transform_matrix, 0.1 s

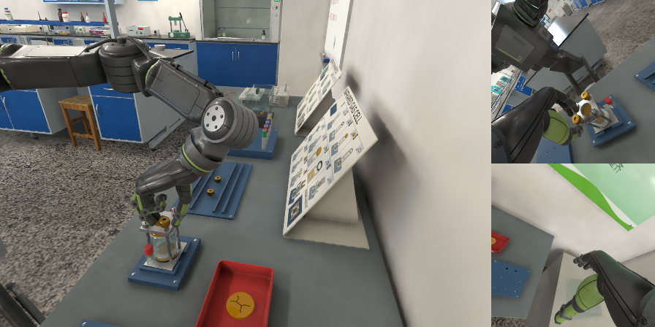R 502 -149 423, 0 0 -100, 100 0 0, 96, tips 15 -12 123, 21 106 124, 4 106 125, -13 107 122, -28 104 102. L 485 243 135, -5 -13 -99, 95 29 -9, 25, tips 15 -27 124, 24 -67 125, 6 -67 125, -10 -41 61, -22 -40 55. Base. Camera 787 -55 467, -38 79 -48, 90 44 1
right matrix: 0.000 1.000 -0.003 0.502 1.000 0.000 0.001 -0.149 0.001 -0.003 -1.000 0.423; gripper: 0.096; thumb: 0.015 -0.012 0.123; index: 0.021 0.106 0.124; middle: 0.004 0.106 0.125; ring: -0.013 0.107 0.122; little: -0.028 0.104 0.102
left matrix: -0.295 0.954 -0.054 0.485 0.950 0.286 -0.126 0.243 -0.105 -0.089 -0.990 0.135; gripper: 0.025; thumb: 0.015 -0.027 0.124; index: 0.024 -0.067 0.125; middle: 0.006 -0.067 0.125; ring: -0.010 -0.041 0.061; little: -0.022 -0.040 0.055
base: 0.000 0.000 0.000

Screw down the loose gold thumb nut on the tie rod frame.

right matrix: 0.000 1.000 -0.003 0.502 1.000 0.000 0.002 -0.149 0.002 -0.003 -1.000 0.423
left matrix: -0.642 0.766 -0.002 0.483 0.759 0.636 -0.137 0.244 -0.103 -0.090 -0.991 0.138; index: 0.024 -0.066 0.125; middle: 0.006 -0.066 0.125; ring: -0.010 -0.039 0.064; little: -0.022 -0.040 0.056
